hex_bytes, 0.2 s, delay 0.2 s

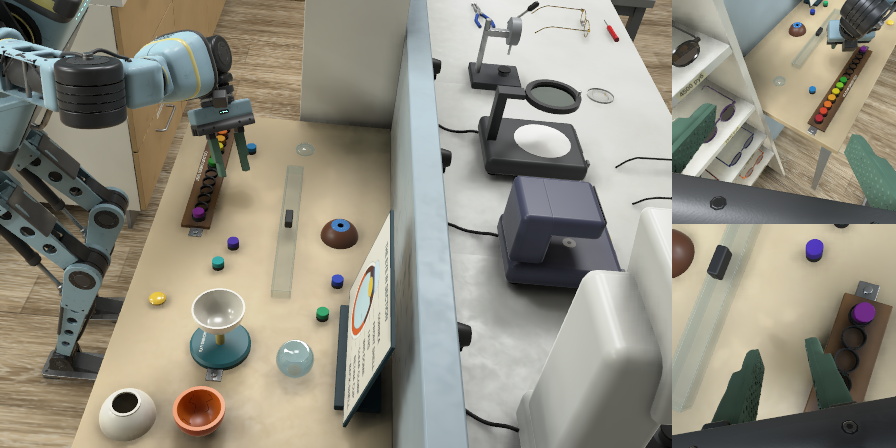R -134 845 1075, 26 84 -48, -88 0 -48, 36. L -213 580 1514, 46 58 -67, -89 27 -37, 110. Base. Camera 1781, 5 67 74, 100 -7 0

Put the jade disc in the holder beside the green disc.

9E281993D8747F175CAB2800800800800800800000800800800
